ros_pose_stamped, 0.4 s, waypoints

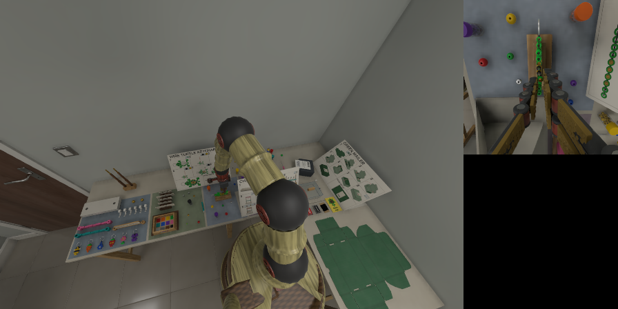R 501 63 113, -1 -1 -100, 100 -8 0, 8. Base. Camera 49 168 1110, 58 -21 -79, -33 -94 0
pose: {position: {x: 0.5011, y: 0.0632, z: 0.1131}, orientation: {x: 0.734, y: 0.679, z: -0.005, w: 0.001}}
gripper: {position: 0.0079}
base: {forward: 0.0000, left: 0.0000, turn_left: 0.000}

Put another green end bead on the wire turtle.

pose: {position: {x: 0.4995, y: 0.0633, z: 0.0953}, orientation: {x: 0.734, y: 0.679, z: -0.004, w: 0.001}}
gripper: {position: 0.0068}
base: {forward: 0.0003, left: 0.0001, turn_left: 0.000}
